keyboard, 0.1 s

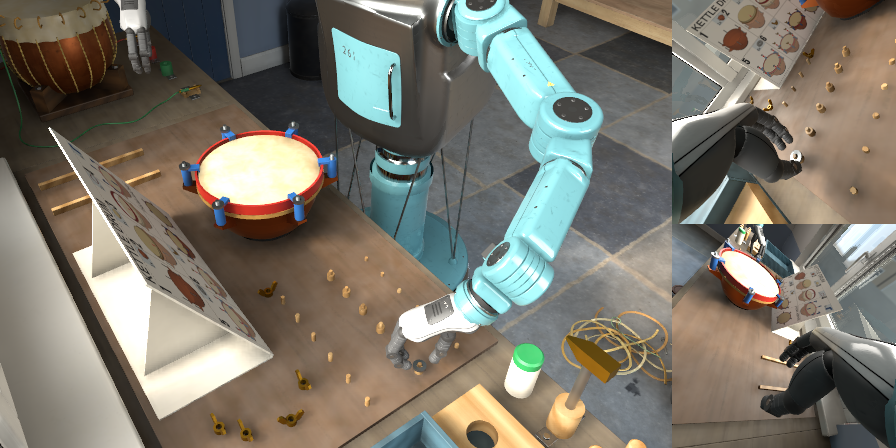R -413 579 1185, 0 100 0, 12 0 -99, 60, tips 15 9 124, 21 84 125, 4 84 125. L 121 745 531, -1 100 0, 100 1 8, 28, tips 15 -25 125, 24 -69 125, 7 -68 125. Base. Camera 790, -1 67 75, 100 1 0

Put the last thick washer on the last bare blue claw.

L> f5
